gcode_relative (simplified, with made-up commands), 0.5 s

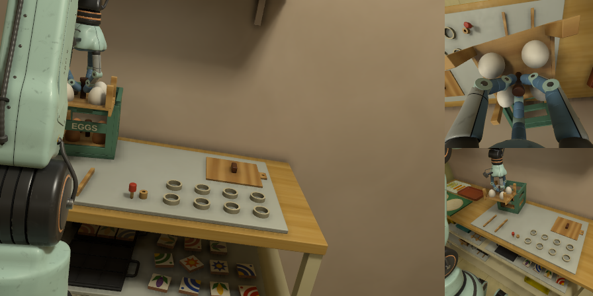R 452 41 235, -4 0 -100, 62 78 -2, 8, tips 0 -13 145, 10 6 146, -10 6 146. Base. Camera -518 -192 488, 93 -13 -35, -7 -98 18

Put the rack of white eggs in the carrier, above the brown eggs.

G91 G1 X11.3 Y1.9 Z-1.6 A0.0 B-0.7 C0.0 S0.0
